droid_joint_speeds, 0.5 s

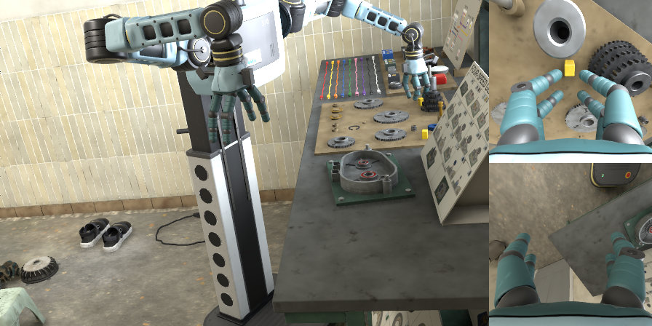R joints 7 108 2 106 -70 93 106, 388 -438 314, 0 0 -100, 0 100 0, 112, tips 19 -66 131, 19 66 131, -19 66 131, -19 -66 131. L joints 70 96 -99 84 -83 61 -51, 328 598 53, 2 -2 -100, 81 -59 3, 23, tips 18 20 131, 19 -20 131, -19 -19 131, -19 19 131. Torso joints 780. Base. Camera 1123 -1260 677, -62 69 -37, 77 61 -16

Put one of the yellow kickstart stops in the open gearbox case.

[0.00, 0.00, 0.00, 0.00, 0.00, 0.00, 0.00, 0.00, 0.000, 0.000, 0.000, 0.000, 0.000, 0.000, 0.000, 0.000, 0.000, 0.000, 0.000, 0.000, -0.04, -0.02, -0.06, -0.05, 0.13, -0.15, -0.11, 0.79, 0.000, 0.000, 0.000, 0.000, 0.000, 0.000, 0.000, 0.000, 0.000, 0.000, 0.000, 0.000, 0.000, 0.000, 0.000, 0.000]
